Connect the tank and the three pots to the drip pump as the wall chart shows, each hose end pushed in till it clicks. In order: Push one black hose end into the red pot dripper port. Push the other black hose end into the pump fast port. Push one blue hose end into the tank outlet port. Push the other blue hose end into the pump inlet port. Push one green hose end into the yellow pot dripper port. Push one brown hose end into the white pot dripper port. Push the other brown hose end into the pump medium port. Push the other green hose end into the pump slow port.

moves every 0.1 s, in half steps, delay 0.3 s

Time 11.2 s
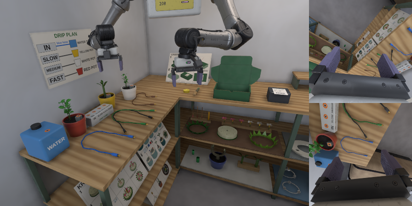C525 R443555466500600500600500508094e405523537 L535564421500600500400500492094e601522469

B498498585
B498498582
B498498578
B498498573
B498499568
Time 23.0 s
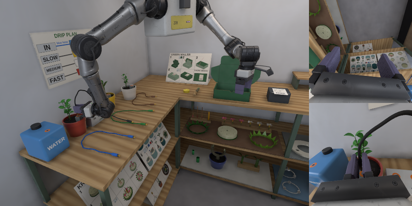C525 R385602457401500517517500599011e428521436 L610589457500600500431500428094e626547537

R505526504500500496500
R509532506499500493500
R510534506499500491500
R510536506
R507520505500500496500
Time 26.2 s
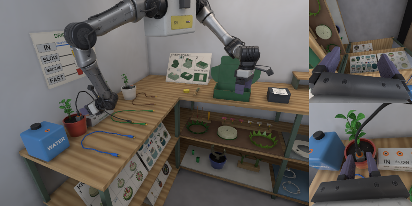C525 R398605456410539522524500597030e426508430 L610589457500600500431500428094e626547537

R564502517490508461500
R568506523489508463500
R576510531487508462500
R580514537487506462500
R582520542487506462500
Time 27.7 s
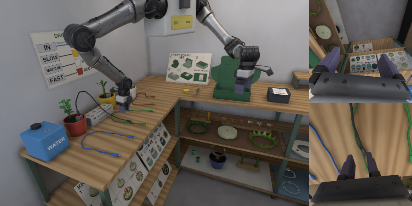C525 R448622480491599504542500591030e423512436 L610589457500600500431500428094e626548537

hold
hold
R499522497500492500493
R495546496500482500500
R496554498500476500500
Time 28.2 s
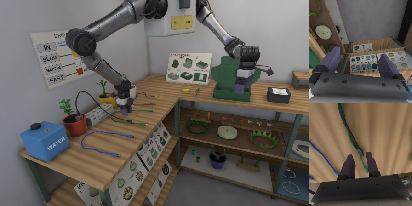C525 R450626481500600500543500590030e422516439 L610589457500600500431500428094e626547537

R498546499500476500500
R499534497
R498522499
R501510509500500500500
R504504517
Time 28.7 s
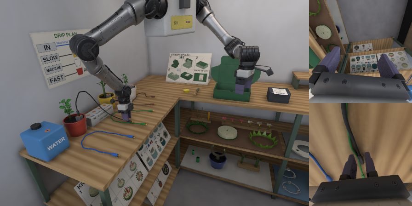C525 R449636480500600500530500595023e423522442 L610589457500600500431500428094e626548537

R506500522
R508502523
R505506515
R500510504
R498510499
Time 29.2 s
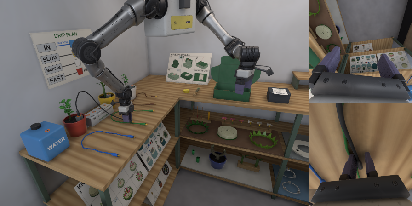C525 R450639483500600500528500596023e424526444 L610589457500600500431500428094e626548537

R500508500
hold
hold
R502502501500500500477
hold
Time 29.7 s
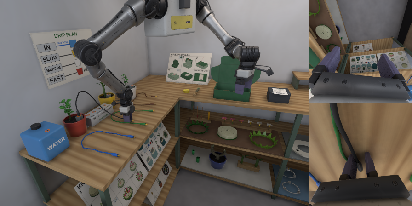C525 R450641485500600500528500596023e424528446 L610589457500600500431500428094e626548537

hold
hold
hold
hold
hold
hold
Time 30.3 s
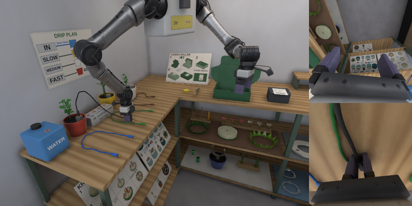C525 R450641485500600500528500596013e424528446 L610589457500600500431500428094e626548537

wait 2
R493474506503498510500
R485446516505498519500
R467424532508498529500
R449418551510500534500
R435422564510500534500e493478491
R424430570510498534500
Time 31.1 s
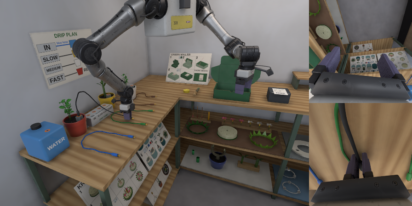C525 R449636486494600502527500596011e424525444 L610589457500600500431500428094e626548537

R414444569511498537500
R407454568510498539500
R410468561509498541500
R416480552509498541500
R425492541511500541500
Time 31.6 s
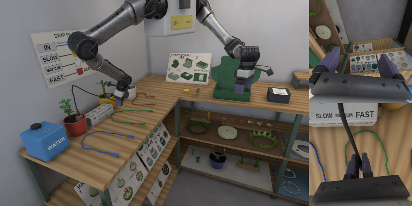C525 R435618500467594509526500597011e422520443 L610589457500600500431500428094e626548537

R436498530511500541500
R449502520509498541500
R458504513510498539500
R468506511510498539500
R475506507509498541500
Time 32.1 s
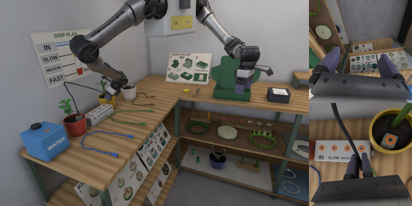C525 R412612514434573517525500597011e420525449 L610589457500600500431500428094e626548537

R483504506509498541500
R486502503509498541500
R489500500508498540500
R493500501506498537500
R497500503505500524500
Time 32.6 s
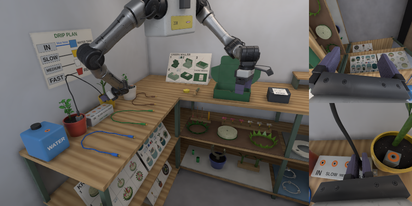C525 R403614517413544521523500597011e424534454 L610589457500600500431500428094e626548537

hold
hold
hold
hold
hold
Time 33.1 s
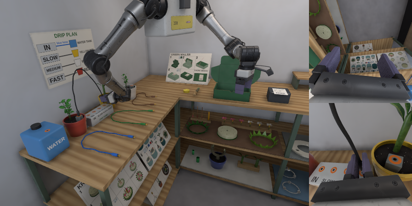C525 R402614518404520522523500597011e427541459 L610589457500600500431500428094e626548537

hold
hold
hold
hold
hold
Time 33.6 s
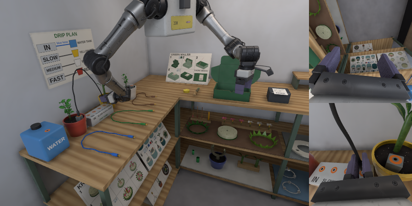C525 R402614517405520522523500597011e427541459 L610589457500600500431500428094e626548537

R501506498
R500512496
R499514497
R500512500
R502516501
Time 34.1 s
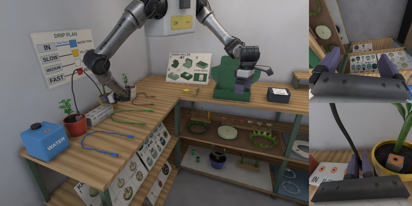C525 R402614517405520522523500597011e428542459 L610589457500600500431500428094e626548537

R504522500499500497500
R505526498500498496500
R508530497499500493500
R510532496e514514502
R512530496497500492500
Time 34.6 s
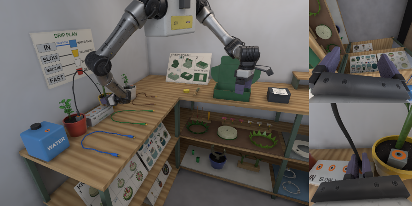C525 R402618517405520522523500597011e429544460 L610589457500600500431500428094e626548537

R507516499497500497500
R503504499500500500500
R500500500500500500500
R500496500
hold
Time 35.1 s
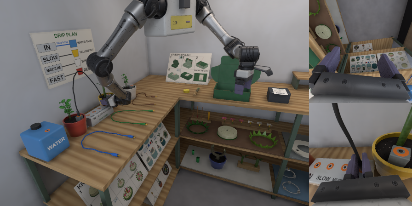C525 R402620517404520522522500598011e430545461 L609589457500600500431500428094e626547537

hold
R500496500499500502519
hold
hold
hold
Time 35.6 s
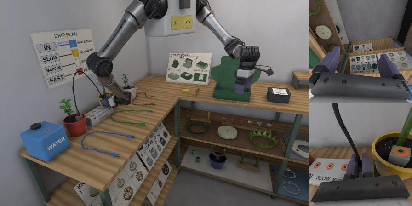C525 R402620517405520522522500598011e430545461 L610589457500600500431500428094e626548537

hold
hold
R503500497
R519496495
R539492490499500497500
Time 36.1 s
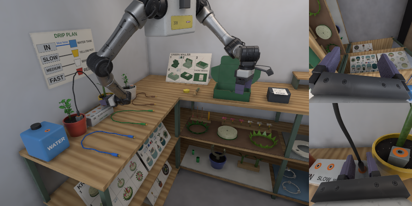C525 R402619517404519522522500598030e430545461 L610589457500600500431500428094e626547537

R555488477498502484500
R560486460493504469500
R559486434492504462500
R559488414490504461500
R556490400491504464500
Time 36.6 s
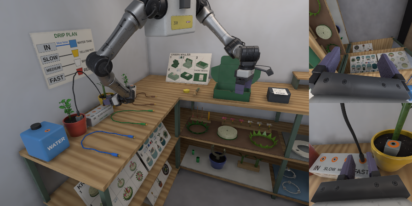C525 R410617514406527522523500597030e430544457 L610589457500600500431500428094e626548537

R550490393492504467500
R543494390491504468500
R539496388492504471500
R535498387492502471500
R533500386492502471500
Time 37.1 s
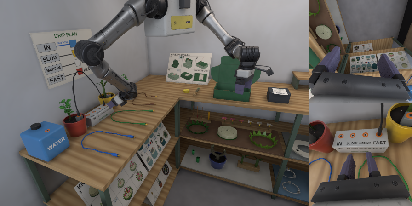C525 R424614490421557522527500596030e428527441 L610589457500600500431500428094e626548537

R530502385492502473500
R528504384492504473500
R526506383492504473500
R524508382490504472500
R523510384491504470500
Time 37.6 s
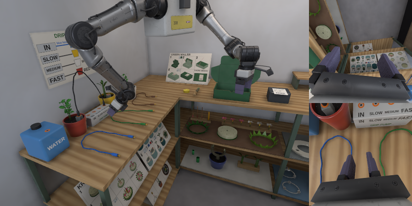C525 R433614460438576519529500596030e428510429 L610589457500600500431500428094e626548537

R524514382491502470500
R522518382489502468500
R519522385488504465500
R516526396487504462500
R515530409485504462500
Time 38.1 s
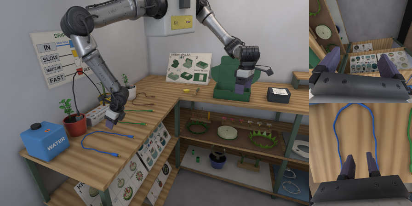C525 R439617430461591513532500595030e429499424 L610589457500600500431500428094e626548537

R514534434485504462500
R511534457486504464500
R506524481490504477500
hold
hold
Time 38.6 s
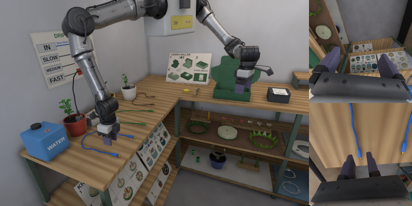C525 R443624407493600503535500594030e430500424 L610589457500600500431500428094e626548537

hold
R497522501
R497544501
R501556503
R500552500
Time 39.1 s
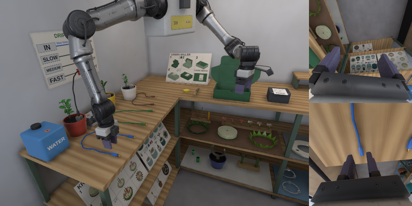C525 R444627405500600500537500593030e429502425 L610589457500600500431500428094e626548537

R499542497
R500530500
R500518500
R500510500
R499504497
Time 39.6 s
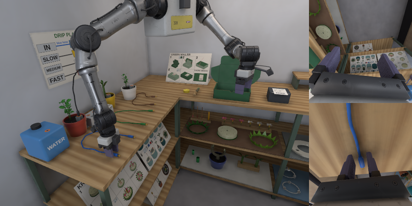C525 R443639405500600500537500593030e432514428 L610589457500600500431500428094e626548537

hold
hold
R500500500500500500470
hold
hold
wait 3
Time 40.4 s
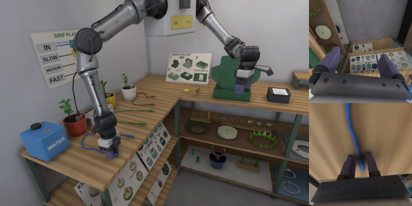C525 R443641405500600500537500593030e432517428 L610589457500600500431500428094e626548537

hold
hold
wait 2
R493474501505500513500
R481448503509498525500
R466426499512496533500
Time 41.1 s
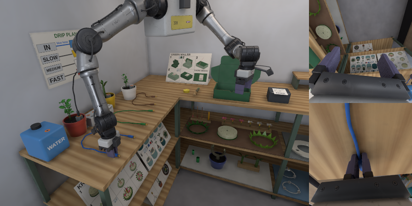C525 R443641405500600500537500593011e432517428 L610589457500600500431500428094e626548537

R451420504514494536500
R436418509515494538500
R425420508515496538500
R416424509514496540500
R409428511512496539500
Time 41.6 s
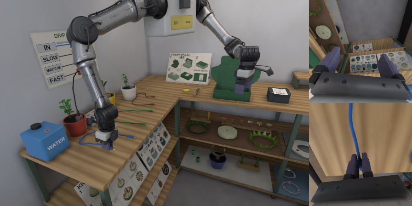C525 R437628406479598508534500594011e431505424 L610589457500600500431500428094e626548537

R407434512512496539500 L500500500
R402438512512494539500
R402446512512494539500
R402452512512496539500
R405460511512496539500
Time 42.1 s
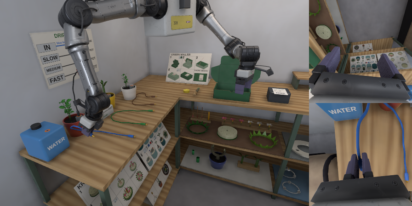C525 R415608409447583517531500595011e429492423 L610589457500600500431500428094e626548537

R409466511512496539500
R414476510510494539500
R420482511509494541500
R429488510509494541500
R438494509509494541500
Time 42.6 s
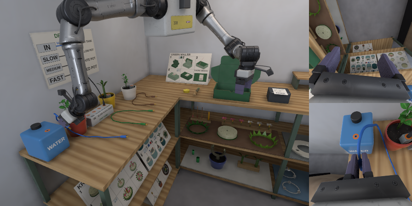C525 R391597412421558522526500596011e428491423 L610589457500600500431500428094e626548537

R447500509509494541500
R456506508508496540500
R465510505508496540500e520582519
R477512504507494535500
R492508499504496523500
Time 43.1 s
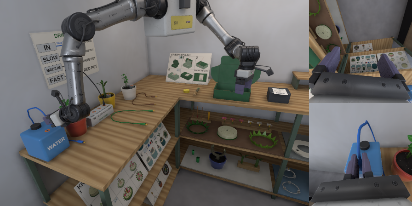C525 R373594414405525521522500598011e428504427 L610589457500600500431500428094e626548537

R497504501503498510500
hold
hold
hold
hold
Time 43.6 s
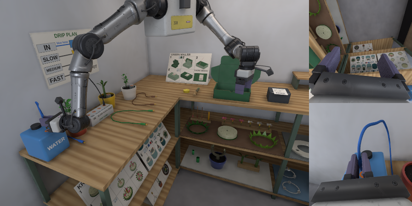C525 R367595415402500519519500598011e432520430 L610589457500600500431500428094e626547537

hold
hold
hold
hold
hold
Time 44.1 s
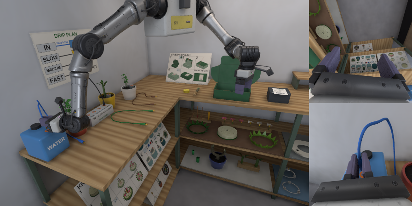C525 R367596415402500519519500598011e432520431 L610589457500600500431500428094e626547537

R499504497
R500510496
R501514498
R500514500
R500516500
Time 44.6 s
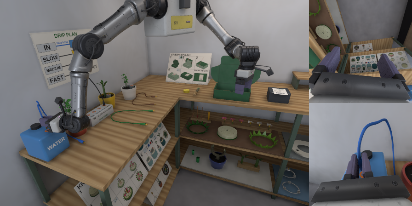C525 R367596415402500519519500598011e432520431 L610589457500600500431500428094e626547537

R502520501499500497500
R504526502498500495500
R507530505499500493500
R509532506499498493500
R510532506499498493500
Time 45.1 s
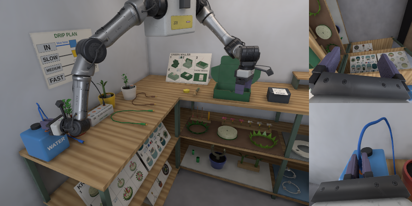C525 R367599415402500519519500598011e434525432 L610589457500600500431500428094e626547537

R506516502499500497500
R501504498500500500500
R499500497
R499496497500498500500
hold
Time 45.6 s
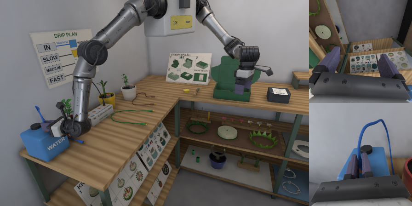C525 R367601415402500519519500598011e435527433 L609589457500600500431500428094e626547537

hold
R499496497500500500519
hold
hold
hold
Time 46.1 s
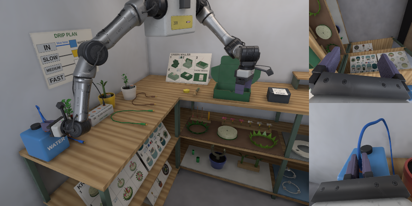C525 R367601415402500519519500598011e434527433 L610589457500600500431500428094e626548537

hold
hold
R504502502
R519496497
R540490492499500497500
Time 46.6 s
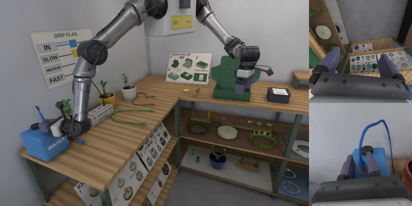C525 R367601415402500519519500598030e434527433 L610589457500600500431500428094e626547537

R567488490497502486500
R585488493494502472500
R586494501492502462500
R578506510493504458500
R563520519493504458500
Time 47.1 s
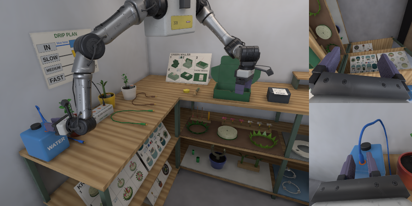C525 R377599414402507519519500598030e433521430 L610589457500600500431500428094e626547537

R550530527492504460500
R533538531491504459500
R519544534491502459500
R506546533491502459500
R498546532491502458500
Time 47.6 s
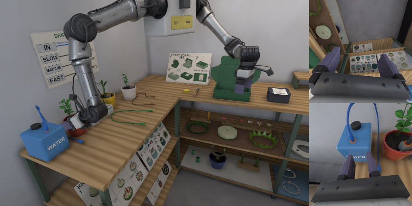C525 R394603417411542519521500598030e430504425 L610589457500600500431500428094e626547537

R491544527491504458500
R488542525492504460526
R487538521491502459500
R489536517491502459500
R488530514491502459500
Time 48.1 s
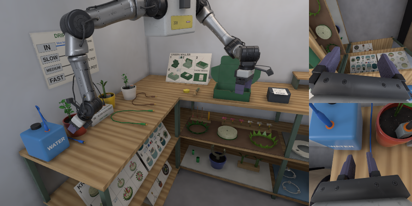C525 R395614425433572516524500597030e428500426 L610589457500600500431500428094e626547537

R489526511490502461500
R493518508491502468500
R498512506493502474500
R498510504494502478500
R498510504495500481500e509512493
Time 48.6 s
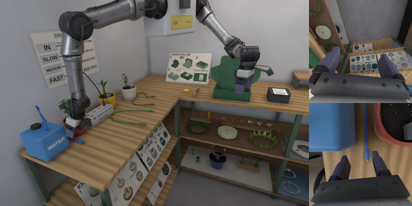C525 R391623429462592510525500597056e426500428 L610589457500600500431500428094e626547537

R497510503495500481500e521516485
R499506497495500481500e519516486
R496504498494502483500
R494504504496502483500
R496504505498500488500
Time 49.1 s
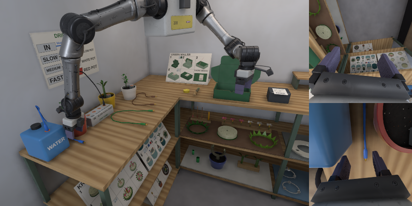C525 R391625430478597506526500597056e427502427 L610589457500600500431500428094e626548537

R499502502
hold
R500500500500500500500
hold
hold
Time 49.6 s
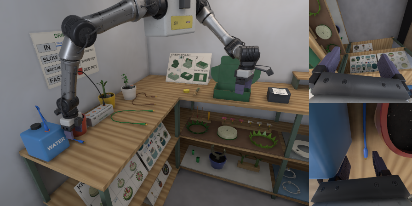C525 R390626430490599503527500596056e428505427 L610589457500600500431500428094e626548537

R499516502500498500500
R501536503501494503500
R503552503500492504500
R502554501500492504500
R498546499500494504500
R498534499
R501520498
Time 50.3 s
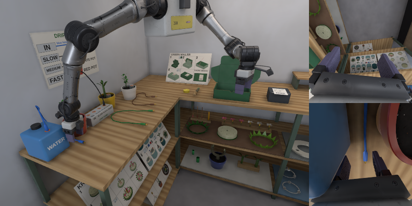C525 R391632430488599503524500597056e429512428 L610589457500600500431500428094e626548537

R501512498
hold
hold
R500502500500500500460
R500500500500500500460
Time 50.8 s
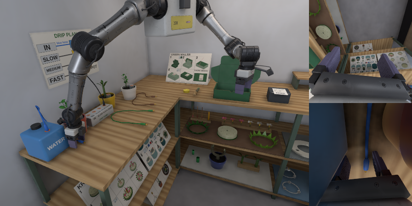C525 R391640430487599503521500598056e432521431 L610589457500600500431500428094e626548537

R500500500500500500460
hold
R500500500500500500460
R500500500500500500461
hold
hold
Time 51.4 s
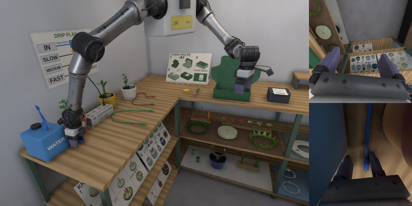C525 R391640430487599503521500598038e432521431 L610589457500600500431500428094e626548537

hold
hold
hold
hold
hold
